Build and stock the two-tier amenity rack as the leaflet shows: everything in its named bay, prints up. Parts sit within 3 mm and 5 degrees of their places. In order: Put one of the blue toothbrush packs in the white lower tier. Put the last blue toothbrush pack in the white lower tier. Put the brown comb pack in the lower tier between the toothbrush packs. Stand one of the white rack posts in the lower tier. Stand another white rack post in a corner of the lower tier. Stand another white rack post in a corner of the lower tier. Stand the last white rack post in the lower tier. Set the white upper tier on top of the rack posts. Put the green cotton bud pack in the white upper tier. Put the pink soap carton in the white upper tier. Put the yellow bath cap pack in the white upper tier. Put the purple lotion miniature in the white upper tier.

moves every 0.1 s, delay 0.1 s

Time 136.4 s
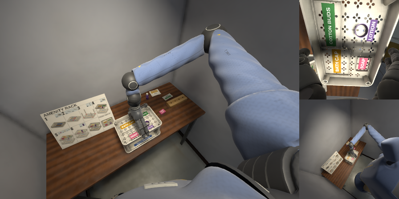C547 R479673357500600500553500416152t500383658i515616661m485617661e573547389 E485547

R500449497506524505500m500501499e516466494
R500448498507531507500
R500451497506534508500
R499453498502536507500
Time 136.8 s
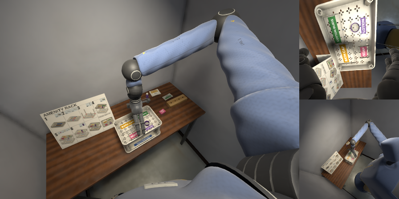C547 R479655357495600507531508405152t500381657i515618660m485618660e578533387 E485547

R498455499498536505500
R498455499494535501500e506470493
R498454500491535499500e505469492
R498454500490532497500e502470491
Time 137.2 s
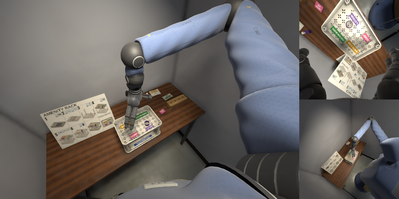C547 R479634357492599512473509404152t500381657i515618660m485618660e581521384 E485547

R499455499491528495500e501473492
R499464499493519496500e499471490
R498476499496511498500e500470489
R499487499499505499500e501480492
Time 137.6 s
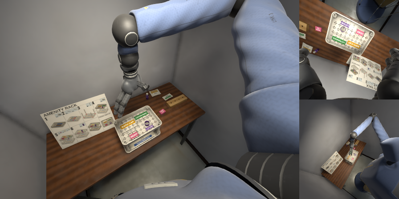C547 R479616357499600502438501422152t500381657i515618660m485618660e582508381 E485547

hold
hold
R499499499
hold
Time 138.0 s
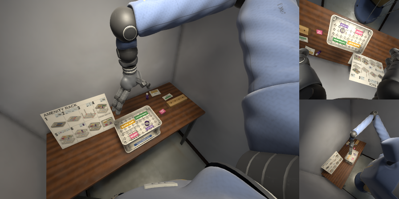C547 R479613357500600501434501425152t500381657i515618660m485618660e581502379 E485547

Rt500503503i500496503m500497503
Rt500512510i500487509m500488509
Rt500521516i500478515m500478515
Rt500523516i500476515m500476515
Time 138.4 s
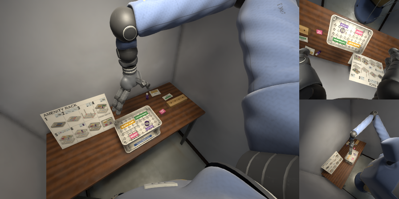C547 R479613357500600501434501424152t500385660i515615663m485615663e581502379 E485547

Rt500517511m500482510
Rm500490505
hold
hold
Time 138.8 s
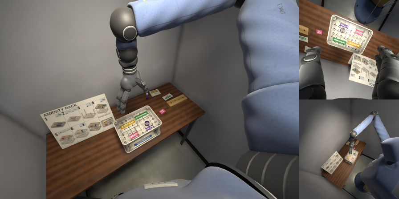C547 R479613357500600501434501424152t500407676i515592677m485592677e581502379 E485547

B500499499
B502493492
B506483480
B509472467
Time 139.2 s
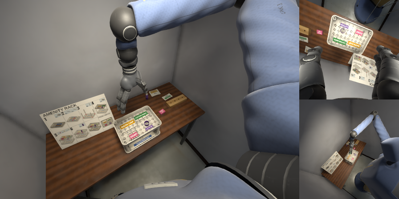C547 R480613357500600501435501424152t500408677i515591678m485591678e582502379 E485547

B511463457
B513457450
B513457450
B511461454
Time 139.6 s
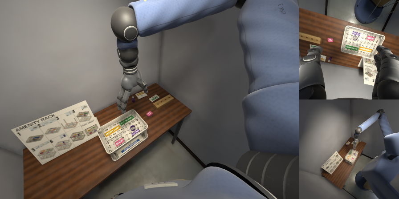C547 R480614357500600501434501424152t500408677i515591678m485591678e583503379 E485547

B509470464
B506480476
R493498496500500499500
R495499498
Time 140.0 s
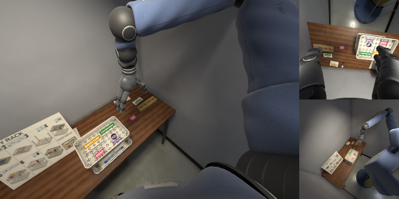C547 R478613356499600501434500424152t500408677i515591678m485591678e578502378 E485547

hold
hold
hold
hold
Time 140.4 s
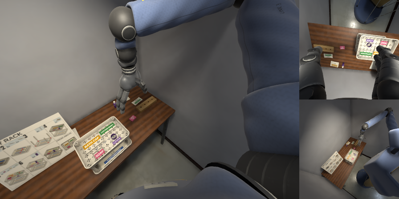C547 R479613357501600501434501424152t500408677i515591678m485591678e582502379 E485547

hold
hold
hold
hold
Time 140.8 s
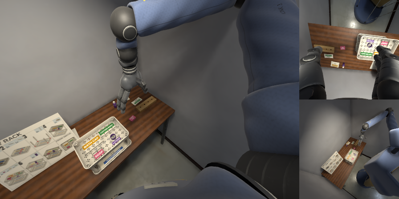C547 R479613357500600500434500425152t500408677i515591678m485591678e581503379 E485547

hold
R500501499
R500506499e504509500
R499512498e503516500
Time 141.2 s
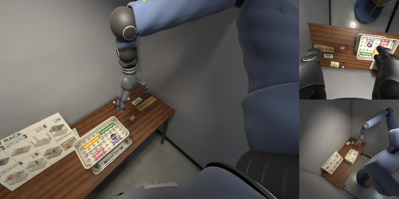C547 R479614357500600500434500425152t500408677i515591678m485591678e581503379 E485547

R499518498e503523500
R499523498e503526501
R499529498e502530502
R499527499e502528502
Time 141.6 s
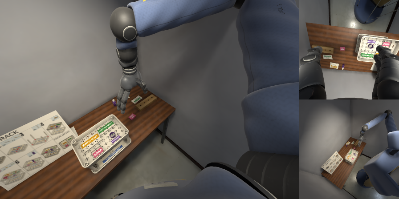C547 R479614357500600500434500425152t500408677i515591678m485591678e581503379 E485547

R499521499e503524501
R499517498e504521500
R499518498e503522500
R499518498e503522500
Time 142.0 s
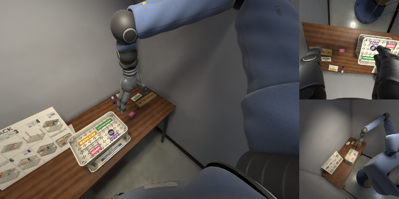C547 R479615357500600500434500425152t500408677i515591678m485591678e581504379 E485547

R499519499e503523500
R499519499e504523500
R499521499e503524500
R500521498e503525500
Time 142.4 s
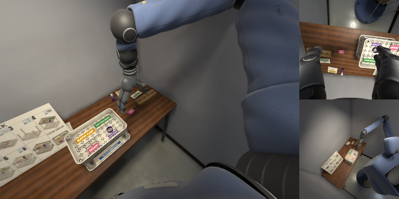C547 R479615357500600500434500425152t500408677i515591678m485591678e581504379 E485547

R500521498e503525500
R499521498e503524500
R499520499e503524500
R499515499e504520499
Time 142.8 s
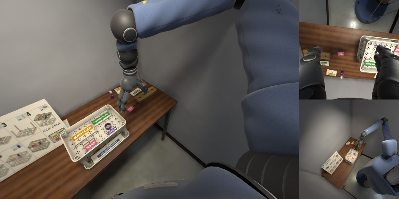C547 R479615357500600500434500425152t500408677i515591678m485591678e581504379 E485547

R499508499e504513499
hold
hold
hold
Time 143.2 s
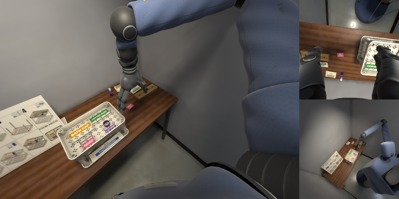C547 R479613357500600500434500425152t500408677i515591678m485591678e581502379 E485547

hold
hold
R495504508502500501500t500507500i500493500m500493500e500497498
R489510519504500503500t500512500i500487500m500487500e499500500
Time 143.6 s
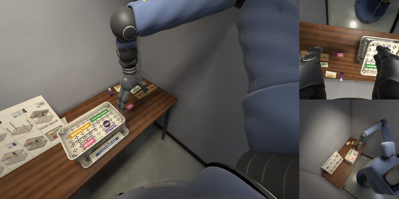C547 R479614358500600501434500425152t500408677i515591678m485591678e581503379 E485547

R484515531509500506500t500511500i500488500m500488500e501509503
R482520539513500508500t500509500i500489500m500489500e504518506
R481522544515500510500t500507500i500488500m500488500e508524507
R482523545515500510500t500506500i500488500m500488500e508525507
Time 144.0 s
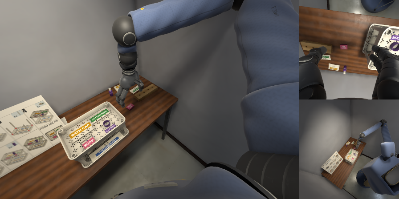C547 R472621372492599514434505425131t500422677i515576678m485575678e580504380 E485547

R484523546513500508500t500506500i500489500m500489500
R485523546509501505500t500507500i500488500m500488500
R487524547506501503500t500507500i500488500m500488500
R488525548t500508499i500488500m500488500e498525507
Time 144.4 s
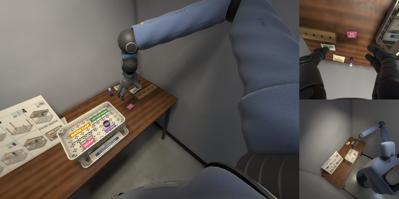C547 R466629389484595527433509426112t500429677i515563678m485563678e581514383 E485547

R490525548503500501500t500509499i500488500m500488500e496521506
R492525548503500500500t500509499i500488495m500488495
R495526547t500509500i500488490m500488490
R498528548502500499500t500510500i500488484m500487483
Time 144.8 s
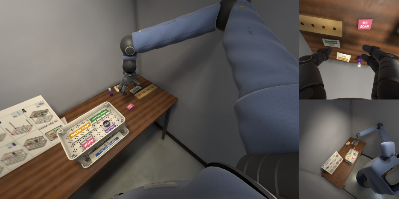C547 R462640410483594530433511426087t500439676i515548677m485548677e578522385 E485547

R501528548502501498500t500510500i500488486m500488486e490522506
R503528547501501498500t500512494i500489491m500489491e489519505
R505527543500500498500t500512489i500491497m500495497e492519504
R507525538t500512485i500496500m500495500e493521504
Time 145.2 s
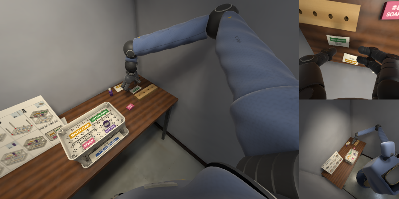C547 R462654432486594530433513427055t500454674i515531660m485531660e574531388 E485547

R507518528t500512487i500497500e496516503
R506512518t500510492m500497500e499512502
R503505508t500508497e500507501
R501501502500500500500t500499503i500498499m500498499e499506501
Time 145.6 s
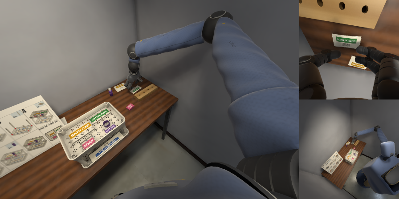C547 R465661443487595530433514427038t500467659i515528660m485527660e572536388 E485547

Rt500498503i500495498m500495498
Rt500500499i500499500m500499500
Rt500504498m500501501
Ri500502501
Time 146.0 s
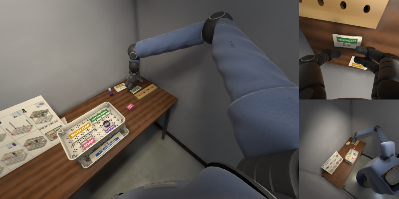C547 R465662444487595529433514427034t500468660i515525659m485524659e572537389 E485547

Rt500503499
R499498498m500501500
hold
hold
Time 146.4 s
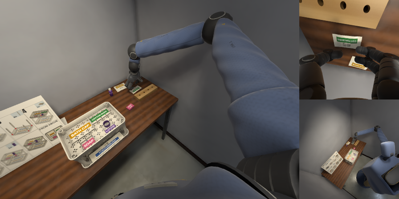C547 R465662443487595529433514427032t500472659i515526660m485526660e572537389 E485547

R501506504493500496500
R503514508486500493500
R503522511480500491500
R504525511479500490500
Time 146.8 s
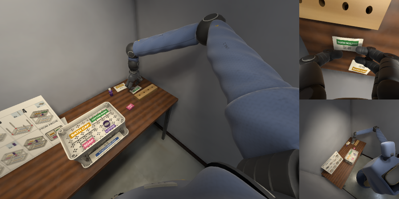C547 R466666446493598517434508425032t500472658i515526660m485527660e566538390 E485547

R502522506486500493500
R500516501
R501510499
R499506499
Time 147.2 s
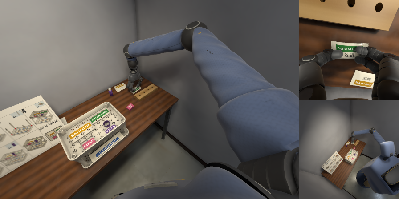C547 R468675447500600500434500425032t500472658i515526660m485527660e552545390 E485547

R494503503
R489501507
R487501509
R488501508
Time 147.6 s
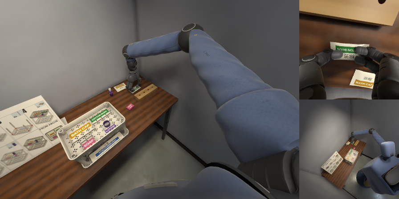C547 R465676450500600500434500425031t500472658i515526659m485526660e548547390 E485547

R493500504i500502501
hold
Rm500501501
hold
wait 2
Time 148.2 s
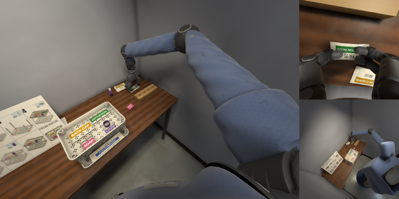C547 R463676452500600500434500425032t500472658i515526659m485526660e544548390 E485547

Ri500502502
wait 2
R499492498501498500500m500501501
R499485498501494500500t500496500i500507502m500506501e501489500
R499483498504484501500t500490504i500514507m500513507e505482499
R500485498506473501500t500487510i500511508m500510508
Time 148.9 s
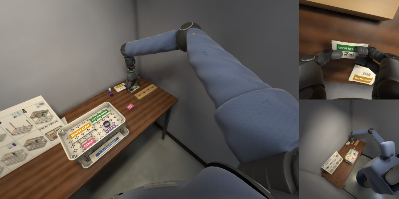C547 R463674451500600501437501422034t500472658i515528661m485528661e545546390 E485547

R501490496507467501500t500488511i500509508m500508508
R500489498508466501500i500504505m500505506
R500492497508466500500t500495504m500504503
R500492497509466499500t500499501i500501501
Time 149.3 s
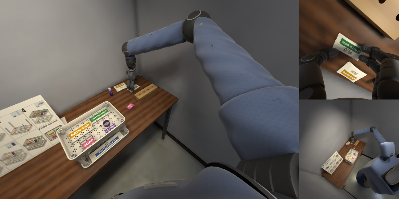C547 R463668451496599511481510402062t500457670i515541671m485541671e550536389 E485547

R500492497509466498500t500499500e506482498
R500492496509467497500t500501499e506484498
R500491496510467496500e513494499
R501493495510467496500e516497499
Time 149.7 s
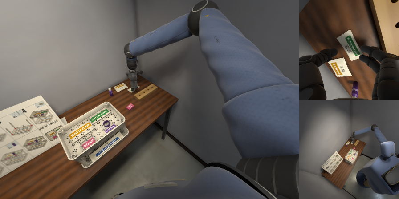C547 R463666451491598520530522407063t500456670i515542671m485542671e554528388 E485547

R502493495510469496500e517501500
R501492495509473495500e521510501
R501495494507480496500e520518502
R501497496505487497500e513512501
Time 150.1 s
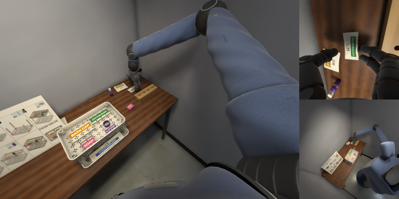C547 R464663449487595529567529431063t500457670i515542671m485542671e562528388 E485547

R501499497503493499500
R499498498
hold
hold
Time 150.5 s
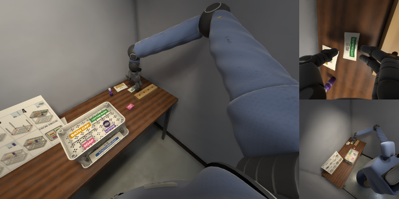C547 R464663449486594531573531439063t500457670i515542671m485542671e566530388 E485547

hold
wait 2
R498505502493500496500
R497512505486500493500
R495519508480500490500
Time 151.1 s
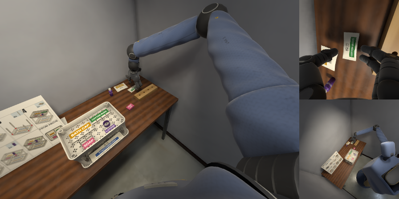C547 R463665449489596525574525437063t500457670i515542671m485542671e563530389 E485547

R496521509479500490500
R496519505485500493500
R498515501493500496500t500502498i500496494m500495494
R501509498t500505492i500495493m500495493
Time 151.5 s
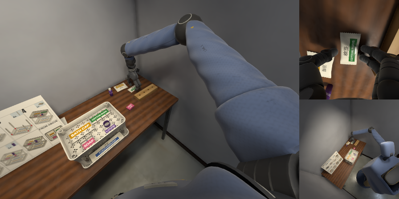C547 R463674451500600500575500434063t500457670i515542671m485542671e543538389 E485547

R500504498i500495492m500495492
R500503499t500503494i500496493m500496493
R498503499t500501497i500496495m500496495
R498502499t500501498i500496498m500496498
